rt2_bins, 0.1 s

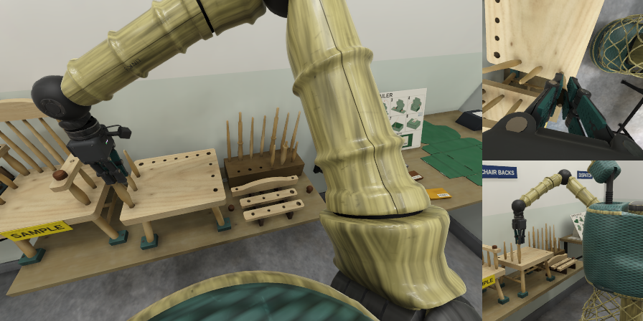R 597 152 390, 1 1 -100, -99 17 -1, 11. Base. Head -24 43. Camera 123 -34 781, 67 -29 -68, -40 -92 0

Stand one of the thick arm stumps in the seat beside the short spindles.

0 128 127 122 128 128 128 255 128 128 128 128 128
